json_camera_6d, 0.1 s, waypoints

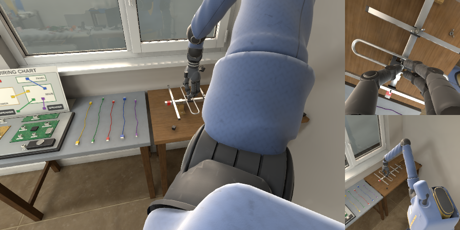R 105 -128 973, -3 74 67, 49 60 -63, 3, tips 0 -13 176, 15 12 178, -15 12 177. Base. Head -63 40. Camera 654, 0 -76 -64
{"arm": {"position": [0.105, -0.128, 0.973], "rotation": [0.869, -0.314, 0.382, 0.494, 0.597, -0.632], "gripper": 0.003, "thumb": [0.000, -0.013, 0.176], "index": [0.015, 0.012, 0.178], "middle": [-0.015, 0.012, 0.177]}, "base": [0.000, 0.000, 0.000], "head": [-1.099, 0.694]}

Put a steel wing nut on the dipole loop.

{"arm": {"position": [0.104, -0.128, 0.973], "rotation": [0.869, -0.315, 0.380, 0.494, 0.518, -0.698], "gripper": 0.030, "thumb": [0.000, -0.028, 0.177], "index": [0.015, 0.026, 0.179], "middle": [-0.015, 0.026, 0.178]}, "base": [0.001, 0.000, 0.000], "head": [-1.095, 0.695]}
